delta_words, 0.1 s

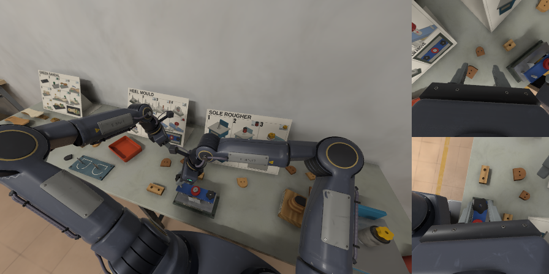R -101 534 302, -49 87 4, 7 0 100, 33. L -172 533 481, 31 94 16, 45 0 -89, 58. Base. Camera 711, 0 71 71, 100 0 0

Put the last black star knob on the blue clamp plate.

R down 14 near 1 tipaway 0 close 33 L right 1 tipaway 0 B500500500
